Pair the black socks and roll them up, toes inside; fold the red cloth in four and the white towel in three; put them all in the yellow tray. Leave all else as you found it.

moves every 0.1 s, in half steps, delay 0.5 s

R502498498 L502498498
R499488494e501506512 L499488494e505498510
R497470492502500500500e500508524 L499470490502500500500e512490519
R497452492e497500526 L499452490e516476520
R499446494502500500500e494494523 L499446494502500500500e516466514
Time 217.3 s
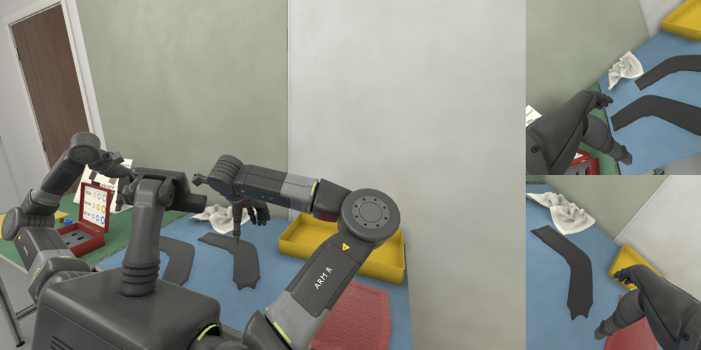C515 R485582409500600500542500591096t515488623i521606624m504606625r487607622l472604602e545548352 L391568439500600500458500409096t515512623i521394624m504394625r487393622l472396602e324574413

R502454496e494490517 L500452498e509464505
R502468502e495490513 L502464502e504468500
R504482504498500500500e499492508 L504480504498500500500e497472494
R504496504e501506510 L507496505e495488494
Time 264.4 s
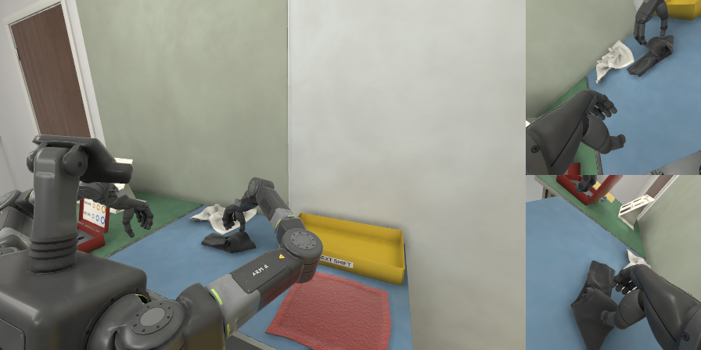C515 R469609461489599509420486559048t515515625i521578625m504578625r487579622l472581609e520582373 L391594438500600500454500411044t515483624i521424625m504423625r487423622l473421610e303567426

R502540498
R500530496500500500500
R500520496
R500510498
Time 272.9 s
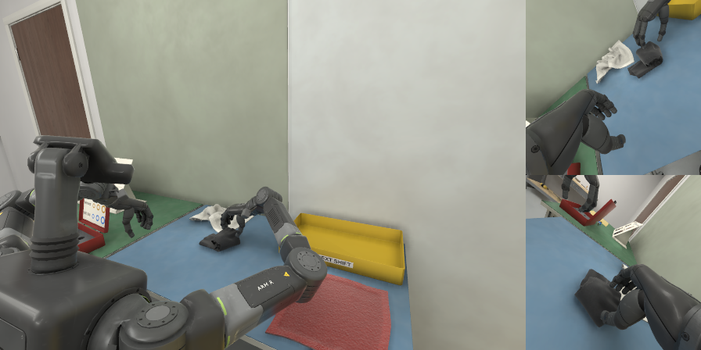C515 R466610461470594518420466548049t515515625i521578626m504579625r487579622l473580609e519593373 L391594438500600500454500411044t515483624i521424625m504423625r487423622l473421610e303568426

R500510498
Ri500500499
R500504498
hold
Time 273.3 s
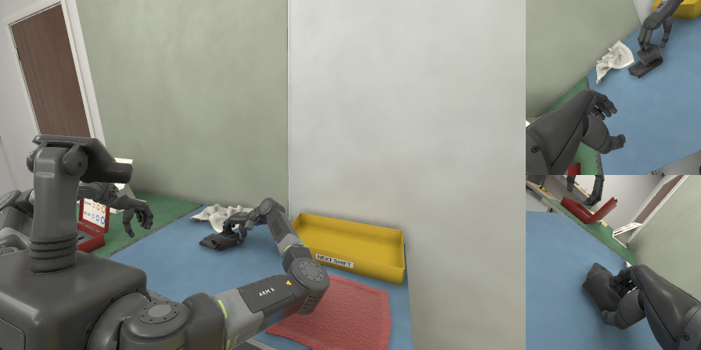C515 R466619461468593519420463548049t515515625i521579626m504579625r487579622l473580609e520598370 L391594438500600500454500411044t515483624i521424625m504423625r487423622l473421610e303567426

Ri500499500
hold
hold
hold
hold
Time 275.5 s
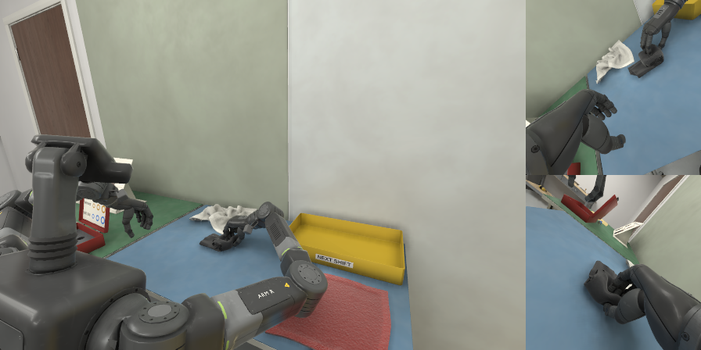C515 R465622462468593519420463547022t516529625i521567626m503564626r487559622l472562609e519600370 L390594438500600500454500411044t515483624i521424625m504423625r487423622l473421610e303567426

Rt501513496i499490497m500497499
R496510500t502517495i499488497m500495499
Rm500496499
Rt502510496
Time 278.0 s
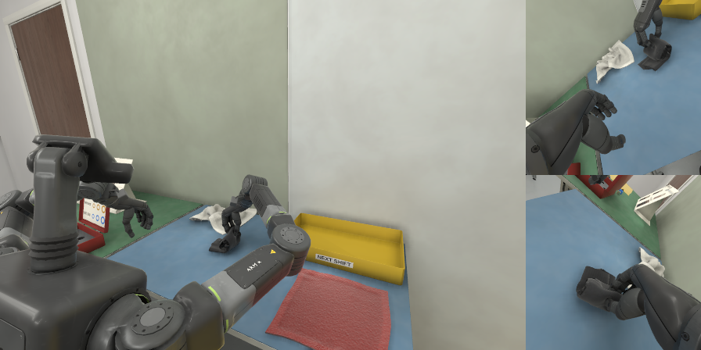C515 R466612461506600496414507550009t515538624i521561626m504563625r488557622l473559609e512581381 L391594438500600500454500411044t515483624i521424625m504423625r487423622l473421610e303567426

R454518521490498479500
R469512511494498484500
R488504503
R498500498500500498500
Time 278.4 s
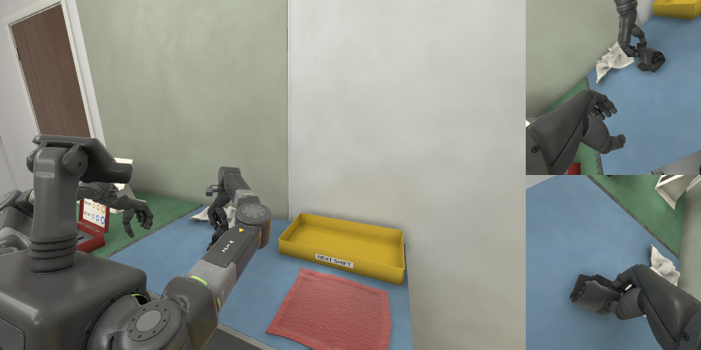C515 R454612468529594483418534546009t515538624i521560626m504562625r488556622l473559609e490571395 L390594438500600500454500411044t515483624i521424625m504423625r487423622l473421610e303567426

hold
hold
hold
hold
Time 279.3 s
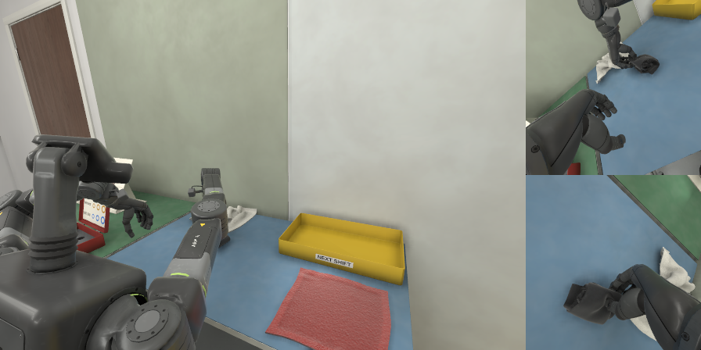C515 R445615472542588477423548542009t515538624i521560625m504562625r488556622l473558609e461570401 L390594438500600500454500411044t515483624i521424625m504423625r487423622l473421610e304567426

R492496499505500506500t501458499i500540498m500534500r501537500l499535495
R494496501505500508500t500468497r501525498l501521495
R490496501505500508500m501513498r501515497l503513494
R490496501505500508500r500508498
R492496501505500510500l501505497
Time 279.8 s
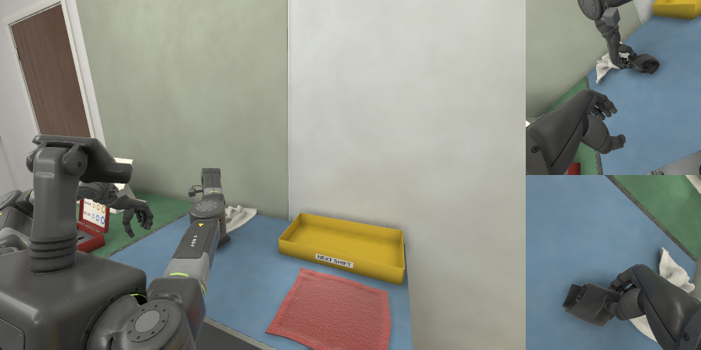C515 R445615473541588477423547542027t515529626i522569628m504572627r487568624l471568611e460570401 L391594438500600500454500411044t515483624i521424625m504423625r487423622l473421610e304567426

R494492499505500512500r500502499
R496484498508500515500
R502474496512500521500
R507468493515500527500e581498484
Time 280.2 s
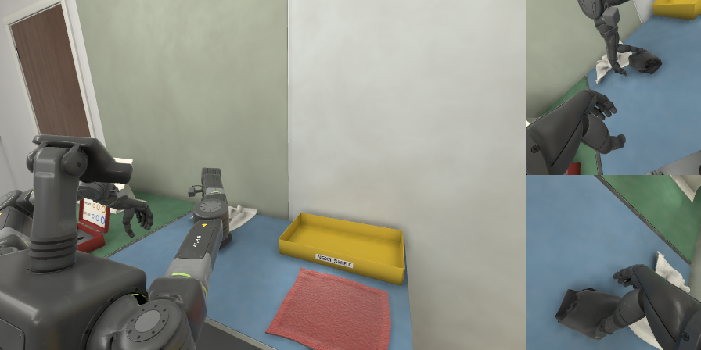C515 R442615474537591480421542544096t515490624i522604625m504602626r488602623l472600605e462570401 L391594438500600500454500411044t515483624i521424625m504423625r487423622l473421610e304567426

R515470488515500527500
R521476486512502523500
R524484481510502519500
R530492481507500513500e558508476
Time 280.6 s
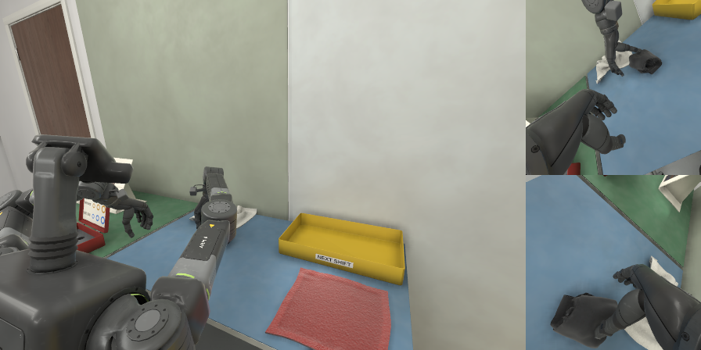C515 R441613475528595484417532546096t515490624i522604625m504604625r488605622l473601604e467570401 L390594438500600500454500411044t515483624i521424625m504423625r487423622l473421610e304567426

R532494481505500512500e550506477
R530496481505500512500e544510479
R522498484505500510500
R515498488
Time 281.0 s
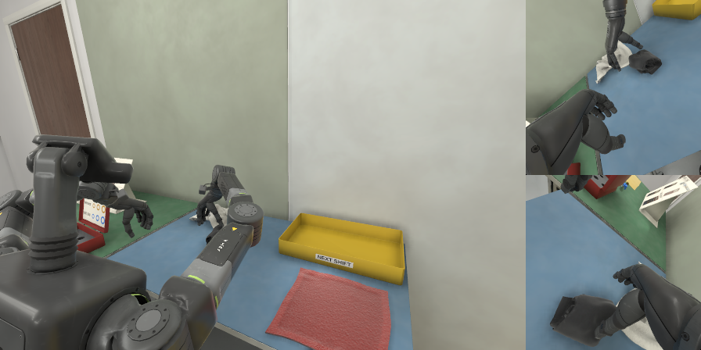C515 R443608474513599493413514548096t515490623i522604625m504604625r488605622l473601604e485571397 L391594438500600500454500411044t515483624i521424625m504423625r487423622l473421610e304567426

hold
hold
hold
hold
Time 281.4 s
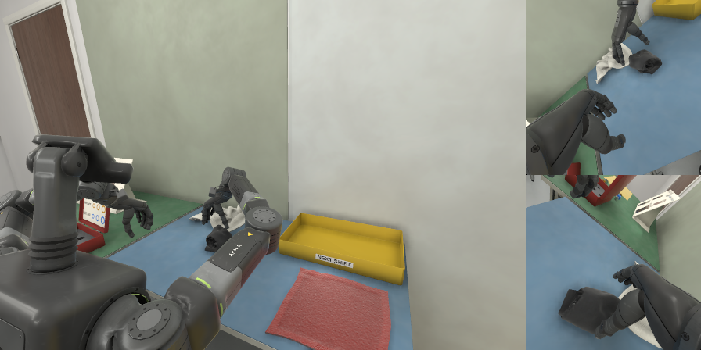C515 R449607470503600498413503549096t515490623i522604625m504604625r488605622l473601604e497573392 L390594438500600500454500411044t515483624i521424625m504423625r487423622l473421610e303567426

R501508492500496502500
R500524484500490502500
R500542480502486502500
R498552478502484502500
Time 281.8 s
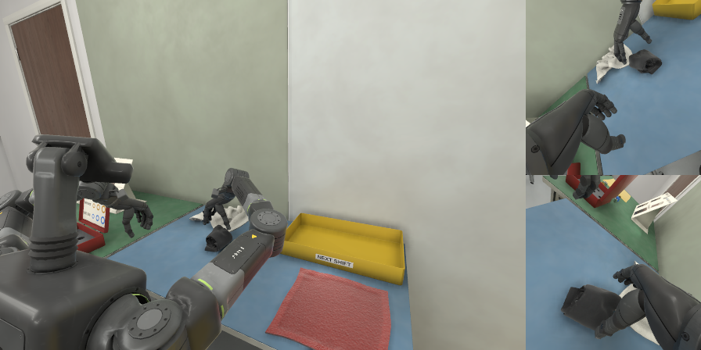C515 R450607469501600499413502549096t515490623i522604625m504604625r488605622l473601604e499574390 L390594438500600500454500411044t515483624i521424625m504423625r487423622l473421610e303567426

R498554484500488502500
R499548490
R500532496
R500520496
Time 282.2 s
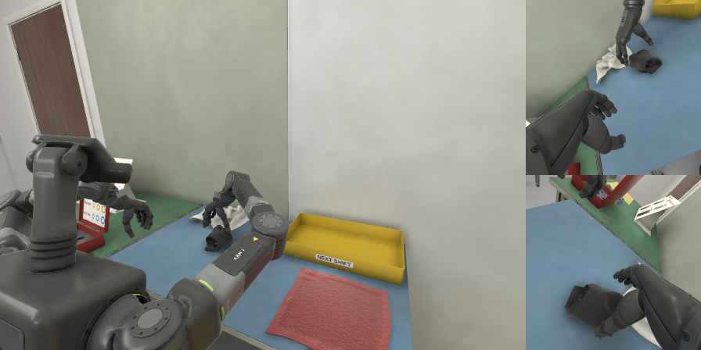C515 R450611468500600499411501545096t515490623i522604625m504604625r488605622l473601604e500576390 L390594438500600500454500411044t515483624i521424625m504423625r487423622l473421610e303567426

R502508498
R502502498
hold
hold
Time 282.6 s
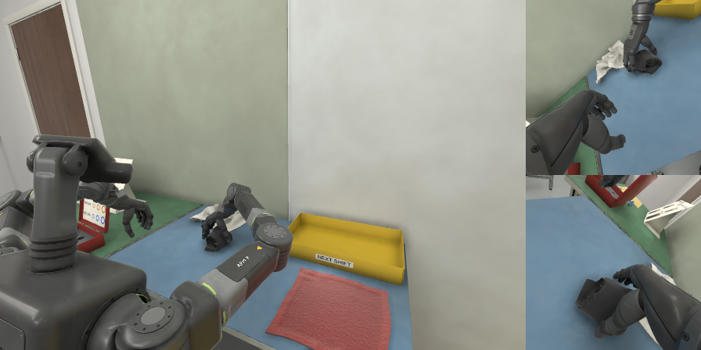C515 R449620465500600500408500538096t515490623i522604625m504604625r488605622l473601604e502583388 L391594438500600500454500411044t515483624i521424625m504423625r487423622l473421610e303567426

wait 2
R502500496
R502504496
R502506498
R502508498
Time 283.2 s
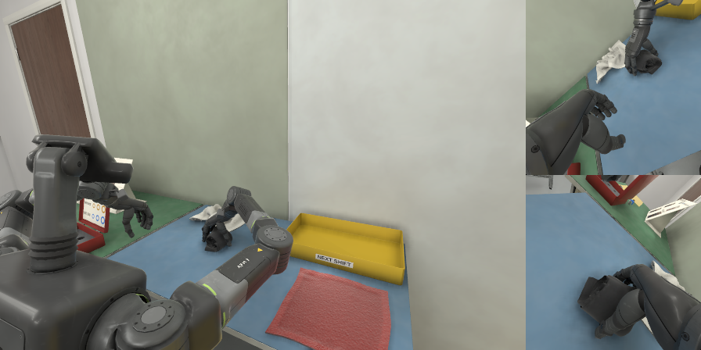C515 R449624465500600500408500539096t515490623i522604625m504604625r488605621l473601604e503585388 L390594438500600500454500411044t515483624i521424625m504423625r487423622l473421610e303567426

Rm499500500
hold
hold
Rt500507501i499496501m500494501r500495500l500495502
R502504498t500508501i499495501
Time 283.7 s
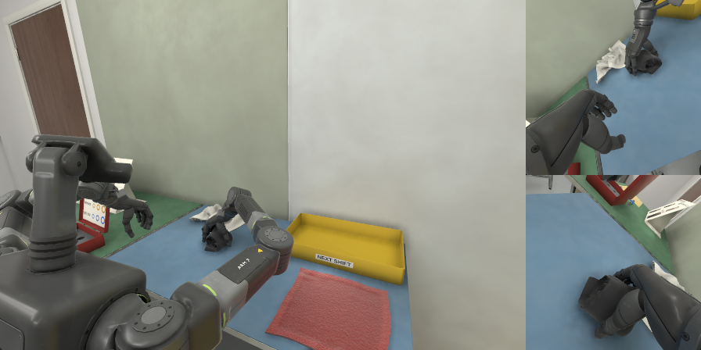C515 R449624465499600500408499539096t515490623i522604625m505604625r488605622l473601604e503585388 L390594438500600500454500411044t515483624i521424625m504423625r487423622l473421610e303567426

Ri500495500m500493501r500495500l499495502
R502502498t500506500i500496499r500495500l499494502
Rt500506500i500497499r500495500l499494501
Rt500506500i500495500m500494500r500495500
Rt500507500i500493500r500495500l499501499
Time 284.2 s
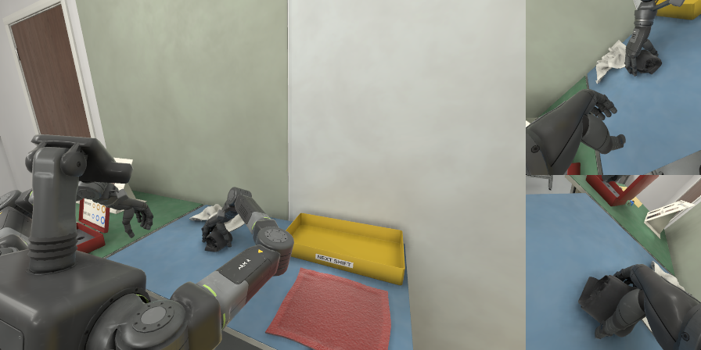C515 R449624465499600500408498538096t515491624i521603625m504604625r488603622l473598605e503586388 L390594438500600500454500411044t515483624i521424625m504423625r487423622l473421610e303567426

Rt500507500i500494500m500494500r500495500l499503498
Rt500507500i500494500m500494500r500495500l499503498
Rt501507501i500494501m500494501r500495500l499503498
R502502498t501507501i500494501m500494501r500495500l499508498
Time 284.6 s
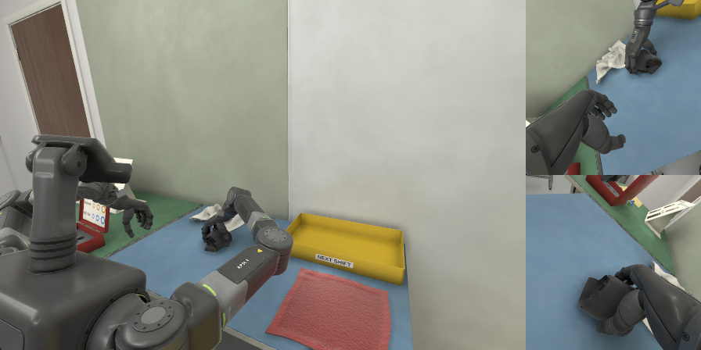C515 R449624465499600500408499538086t515498624i521596625m504601625r488596621l473585610e503586388 L390594438500600500454500411044t515483624i521424625m504423625r487423622l473421610e303567426

R502502498500498498500t500506500i500495500m500494500r500495500
Rm500495500r500495500
Rt500504500i500496500m500495500r500495500
Rt500505500i500495500m500495500r500495500
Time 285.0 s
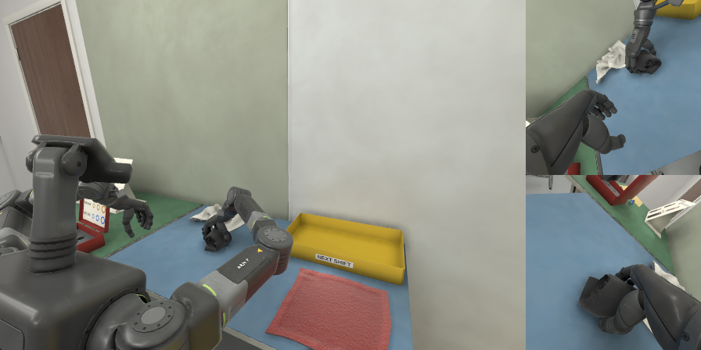C515 R449624465499600500408499539074t514503624i521589625m504596624r488590621l473583611e503585388 L390594438500600500454500411044t515483624i521424625m504423625r487423622l473421610e304567426

Rt500505500i500495500m500495500r500495500
Ri500495500m500495500r500495500
Rt500505500i500495500m500495500r500495500
Ri500495500m500495500r500495500
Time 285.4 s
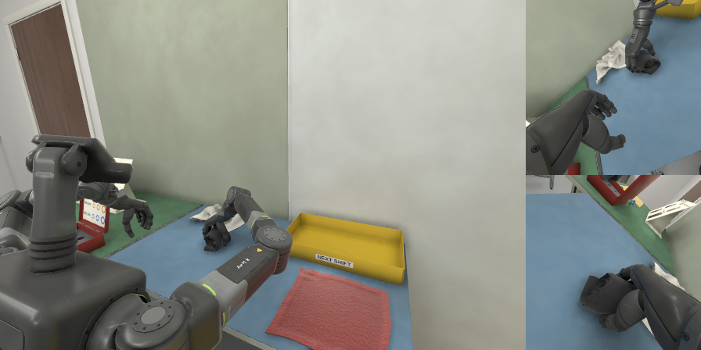C515 R449624465500600500407500538063t515509624i521585625m504589625r488583621l472590609e502585389 L390594438500600500454500411044t515483624i521424625m504423625r487423622l473421610e303567426

Rt500504500i500495500m500495500r500495500
Rt500504500i500495500m500495500r500495500
Rt500504500i500495500m500495500r500495500
Rt500504500i500495500m500495500r500495500
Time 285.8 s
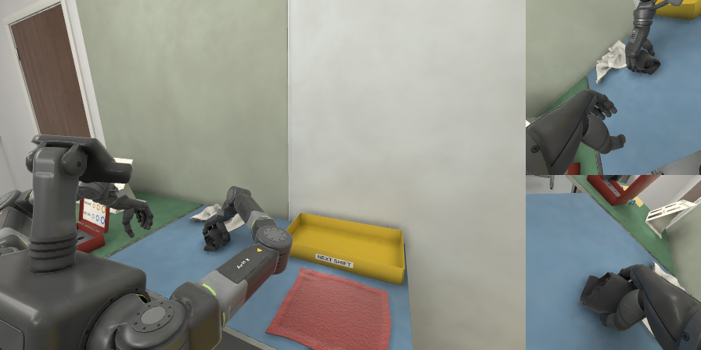C515 R449624465500600500407500538055t515512624i521582625m504584625r488577621l472591609e502585388 L390594438500600500454500411044t515483624i521424625m504423625r487423622l473421610e303567426

Rt500504500i500495500m500495500r500495500
Rt500504500i500494500m500495500r500495500
R502502496t500504500i500494500m500495500r500495500
Rt500504500i500494500m500495500r500495500
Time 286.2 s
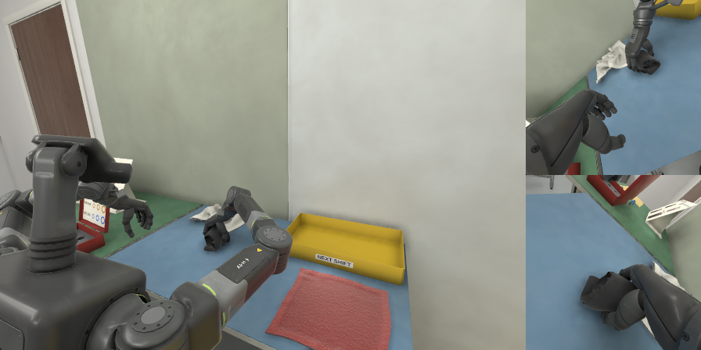C515 R449624465500600500407500538047t515516624i521579626m504577625r488571622l472591609e502585388 L390594438500600500454500411044t515483624i521424625m504423625r487423622l473421610e303567426

Rt500505500i500494500m500495500r500495500
Rt500505500i500493500m500495500r500495500
Rt500505500i500493500m500495500r500494500
Rt500505500i500492499m500495500r500494500
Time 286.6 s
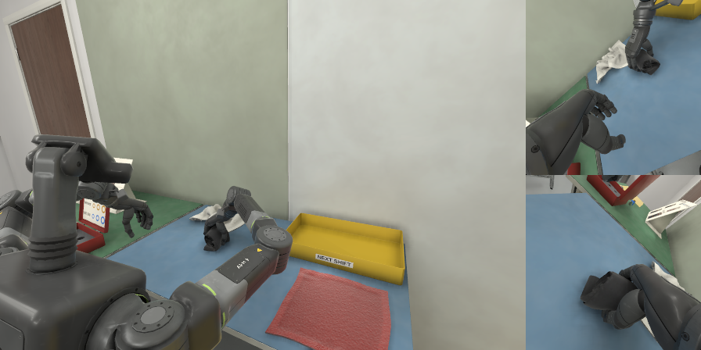C515 R449623465500600500407500538040t515518624i521576626m504571625r488565622l472591609e502585388 L390594438500600500454500411044t515483624i521424625m504423625r487423622l473421610e304567426

R504504498t500506500i500491499m500495500r500494500
Rt500506500m500495500r500494499
Rt500507500i500494500m500495500r500494499
Rt499507500i500494500m500494500r500494499
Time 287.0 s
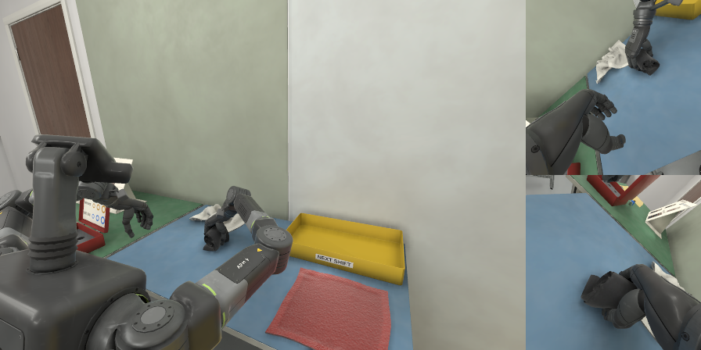C515 R449623465500600500407500538031t515522625i521570626m504565625r488559622l472591609e502585388 L390594438500600500454500411044t515483624i521424625m504423625r487423622l473421610e304567426

Rt499509499i500493500m500494500r500496500
Rt499504499i500492499m500493499
Ri500491499m500493499
Ri500491499m500493499
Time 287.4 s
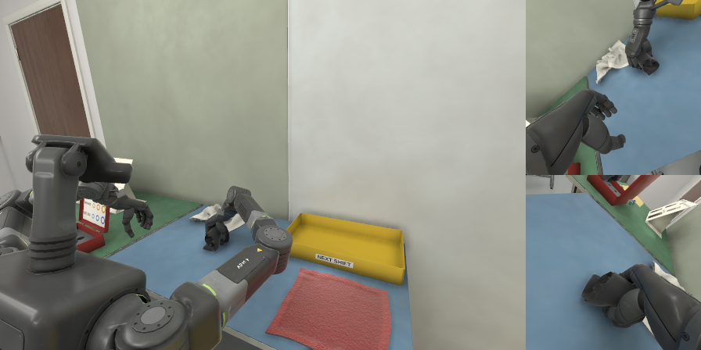C515 R449623465500600500407500538020t516525625i521562626m504559626r488553622l472591609e502585388 L391594438500600500454500411044t515483624i521424625m504423625r487423622l473421610e304567426

Ri500491498m500493499
Rt500512498i500494498m500497498
Rt501519496i499492497m500497497
Rt502524494i499490496m500495497l501499500
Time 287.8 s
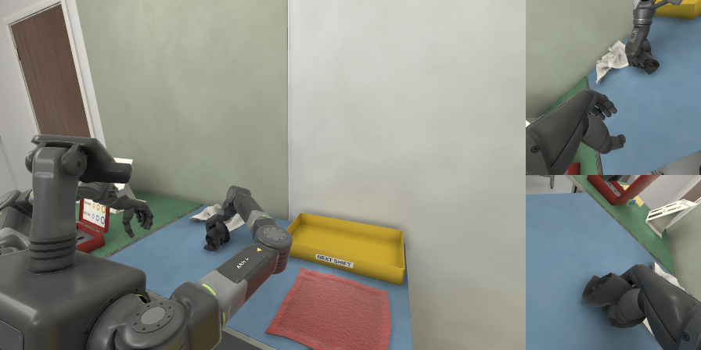C515 R449623465500600500407500538015t515526626i521557627m504554627r487548622l472591609e502585389 L390594438500600500454500411044t515483624i521424625m504423625r487423622l473421610e303567426

hold
hold
Rl500499500
Rl500498501
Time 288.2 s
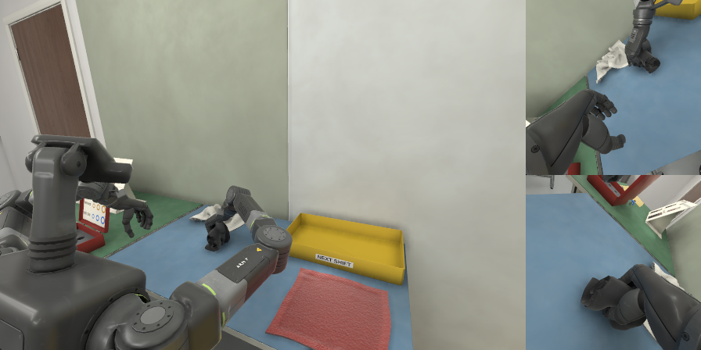C515 R449623465500600500407500538013t515523626i521552626m504550627r487548622l472591609e502585389 L390594438500600500454500411044t515483624i521424625m504423625r487423622l473421610e304567426

hold
Rl500499500
R502496498t502520495i498492497l500501500
R500490498500502500500t502518495m501496497l500503499
R500478498500504502500t502517496i499493497m501496498
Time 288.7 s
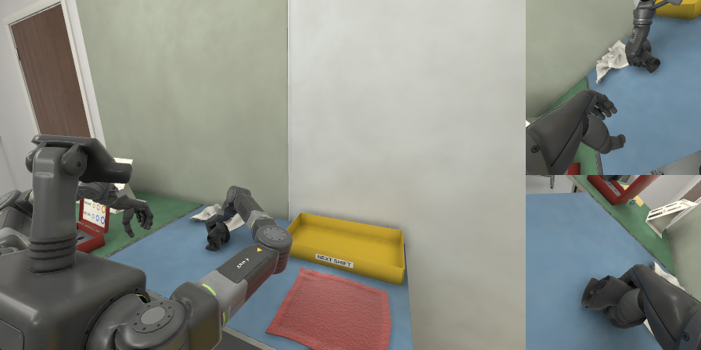C515 R449623465500600500407500538010t514526625i522551626m503551626r487548622l473589609e502585389 L390594438500600500454500411044t515483624i521424625m504423625r487423622l473421610e303567426

R500454496502508504500t502516496
R502434496505514506500t502514497i500493498
R506426499505518508500
R514432501505522508500
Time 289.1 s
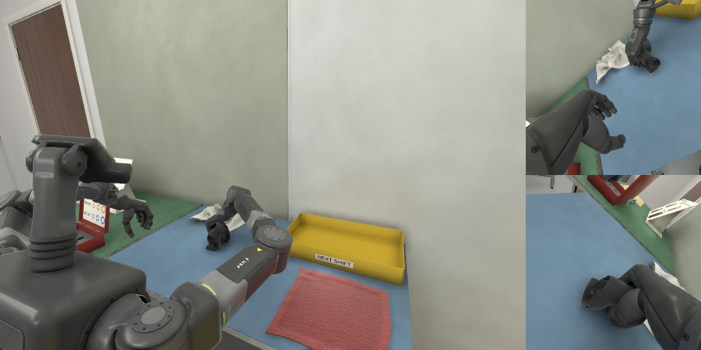C515 R449623465501600500407501538010t514527625i521552626m503551626r487548622l472587610e502585389 L390594438500600500454500411044t515483624i521424625m504423625r487423622l473421610e303567426

R531446507505528508500t502514497e524474481
R548462513507536505500
R562474520508542503500t502514497
R571482521508546503500i499494498
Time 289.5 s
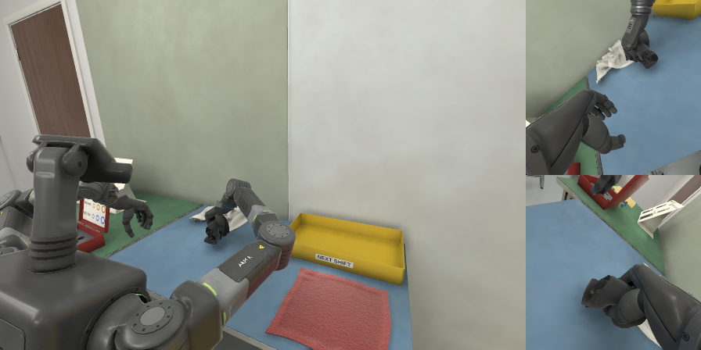C515 R449613465498600502411497545010t514527625i522553626m504552626r487548622l472589609e504582388 L390594438500600500454500411044t515483624i521424625m504423625r487423622l473421610e303567426

R575486522508548503500
R575488524510548503500
R573486525510548501500
R573486523508548501500e516482480
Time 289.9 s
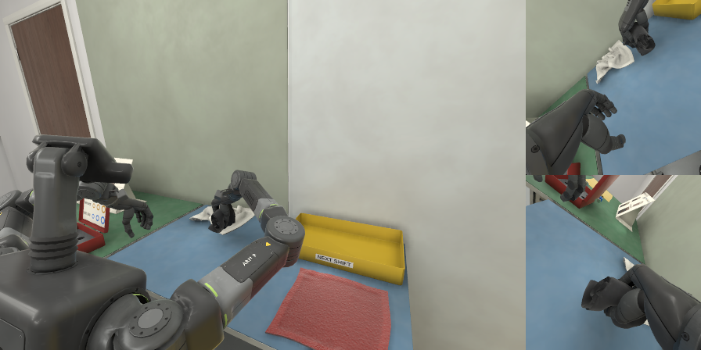C515 R456603468494600507423491563010t513527625i522552626m504552626r487548622l472589609e509576383 L390594438500600500454500411044t515483624i521424625m504423625r487423622l473421610e303567426

R571486523508548503500e512480483
R571486523510548503500
R571486523510548503500
R573486525508548503500
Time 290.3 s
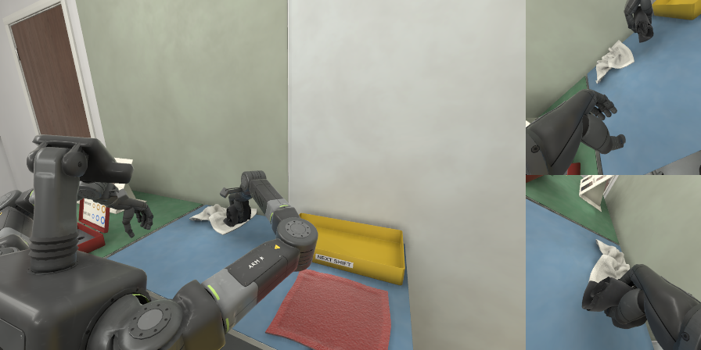C515 R470601473495599514446486583010t512527625i521552626m504552626r487548622l472589609e516575377 L391594438500600500454500411044t515483624i521424625m504423625r487423622l473421610e303567426

R573486525508548501500
R571486525508548501500
R567488523508546501500
R563488522508542503500
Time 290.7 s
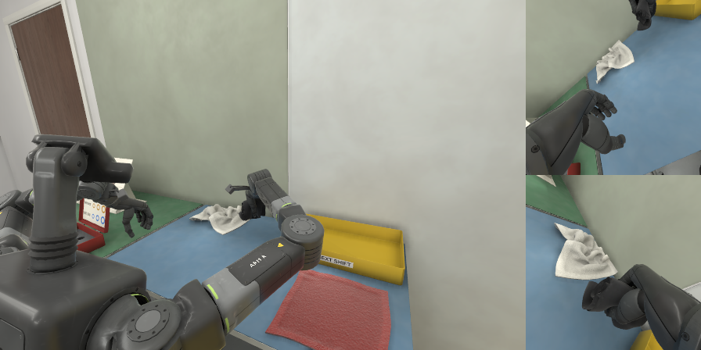C515 R487598479500598522482478596010t512527625i521552626m504552626r487548622l472589609e519571373 L391594438500600500454500411044t515483624i521424625m504423625r487423622l473421610e303567426

R548490515506532501500e485490514
R531492509504522500500
R514494503504512500500
R504496500
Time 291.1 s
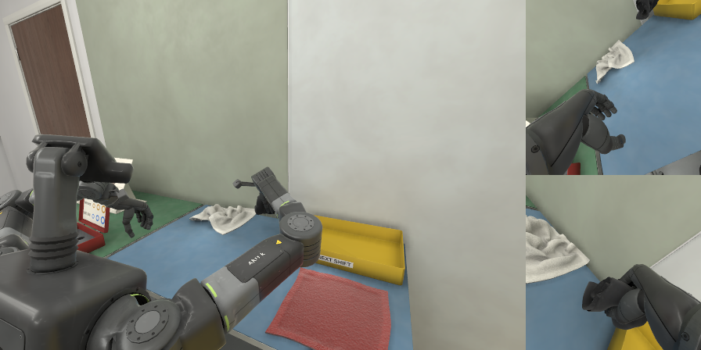C515 R503596485507596526516473595010t512527625i521551626m504552626r487548622l472589609e518569374 L391594438500600500454500411044t515483624i521424625m504423625r487423622l473421610e303567426

hold
hold
hold
hold
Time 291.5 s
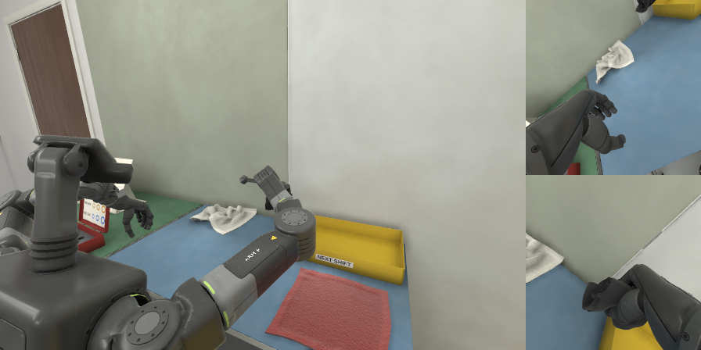C515 R512594489512595528535470589009t512527625i521551626m504551626r487548622l472589609e516567376 L391594438500600500454500411044t515483624i521424625m504423625r487423622l473421610e303568426

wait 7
B500494499
B501485498
B501473496
B502463494
B502453492
B502445492
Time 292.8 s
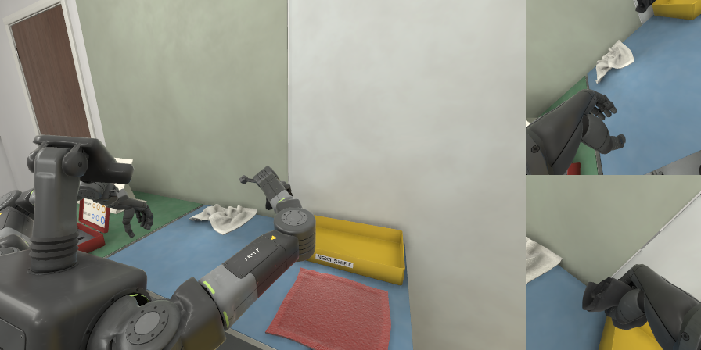C515 R512594489512595529536469588009t512527625i521551626m504551626r487548622l472589609e515568376 L391594438500600500454500411044t515483624i521424625m504423625r487423622l473421610e303567426

B502439491
B503435490
B503433489
B503433490
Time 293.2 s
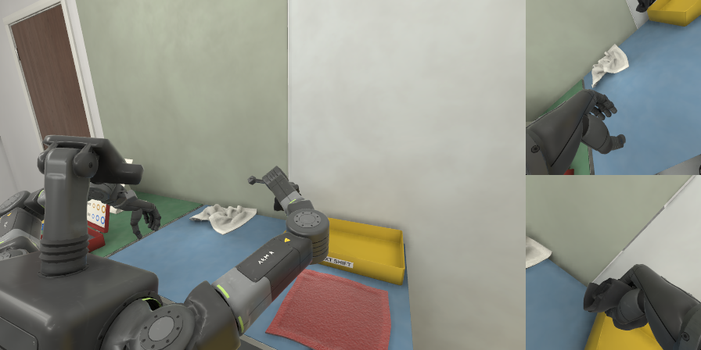C515 R523594484513595528537469588009t512527625i521551626m504551626r487548622l472589609e526568371 L401594435500600500453500412044t515483624i521424625m504423625r487423622l473421610e315567424

B503434490
B503436491
B503442491
B502448492
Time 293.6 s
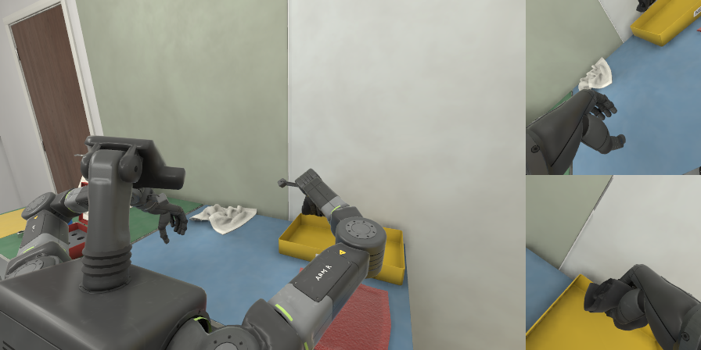C515 R551594472513595528539469587009t511527625i521551626m504551626r487548622l472589609e551568359 L428594426500600500451500413044t515483624i521424625m504423625r487423622l473421610e341567417

B502457493
B501467495
B501478496
B500488498
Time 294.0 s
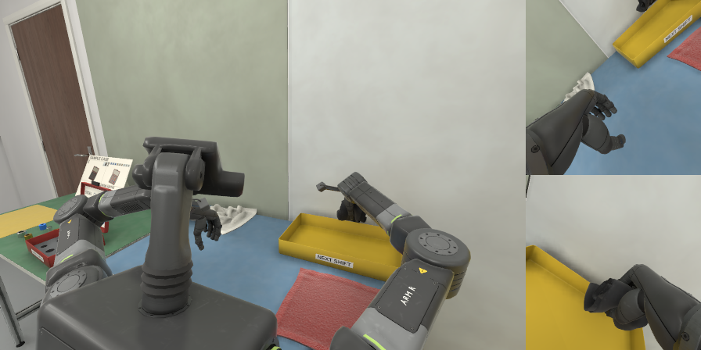C515 R583594458514595528541469586009t511527625i521551626m504551626r487548622l472589609e578568345 L458594415500600500448500414044t515483624i521424625m504423625r487423622l473421610e370567409

hold
hold
hold
hold
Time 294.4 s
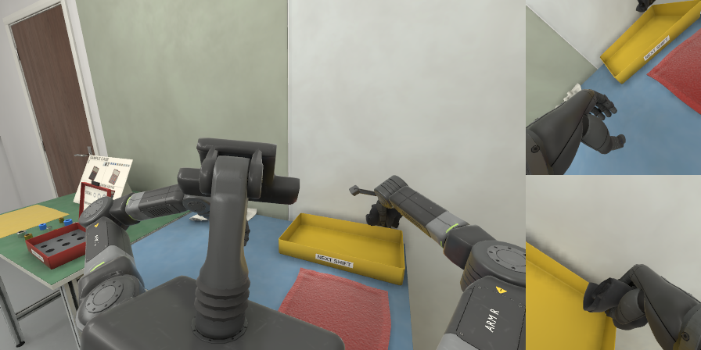C515 R604594447514595528543469585009t511527625i521551626m504551626r487548622l472589609e596567335 L478594407499600500447500415044t515483624i521424625m504423625r487423622l473421610e390567403

hold
hold
hold
hold
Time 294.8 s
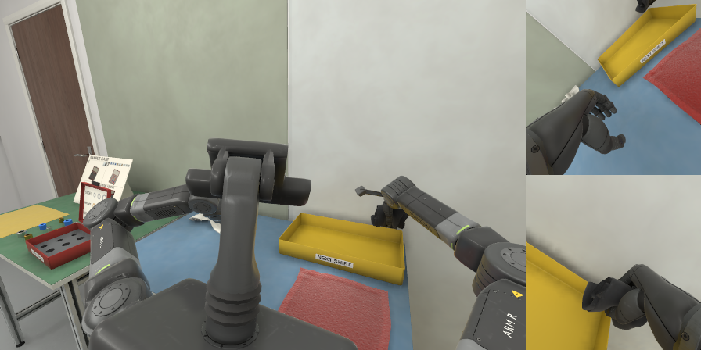C515 R606594445515595527543469585009t511527625i521551626m504551626r487548622l472589609e599567333 L480594406500600500446500416044t515483624i521424625m504423625r487423622l473421610e392568402

hold
hold
hold
hold
